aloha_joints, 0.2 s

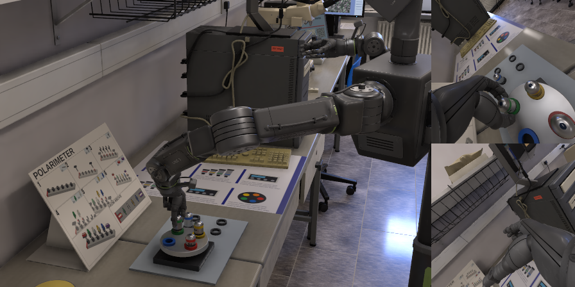R joints 6 43 33 139 70 -68 91, 442 -271 471, 48 86 -15, 87 -49 -6, 81, tips 13 -10 103, 18 89 104, 3 90 105, -11 90 102, -24 88 86. L joints 90 59 -123 78 126 -44 -68, 506 356 98, -8 18 -98, -38 90 20, 32, tips 13 -17 104, 20 -61 106, 5 -61 105, -8 -34 53, -18 -33 47. Torso joints 780. Base. Camera -402 1450 871, 54 -76 -36, -81 -58 0
[1.571, 1.033, -2.150, 1.369, 2.193, -0.775, -1.188, 0.39, 0.013, -0.017, 0.104, 0.020, -0.061, 0.106, 0.005, -0.061, 0.105, -0.008, -0.034, 0.053, -0.018, -0.033, 0.047, 0.110, 0.742, 0.574, 2.433, 1.216, -1.186, 1.582, 1.00, 0.013, -0.010, 0.103, 0.018, 0.089, 0.104, 0.003, 0.090, 0.105, -0.011, 0.090, 0.102, -0.024, 0.088, 0.086, 0.780, 0.000, 0.000, 0.000]

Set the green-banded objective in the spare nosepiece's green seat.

[1.663, 1.099, -2.260, 1.563, 1.766, -0.517, -0.250, 0.39, 0.013, -0.017, 0.104, 0.020, -0.062, 0.106, 0.005, -0.061, 0.106, -0.008, -0.034, 0.055, -0.017, -0.033, 0.049, 0.109, 0.742, 0.573, 2.432, 1.214, -1.185, 1.582, 1.00, 0.013, -0.010, 0.103, 0.018, 0.089, 0.104, 0.003, 0.090, 0.105, -0.011, 0.090, 0.102, -0.024, 0.088, 0.086, 0.780, 0.000, 0.000, 0.000]
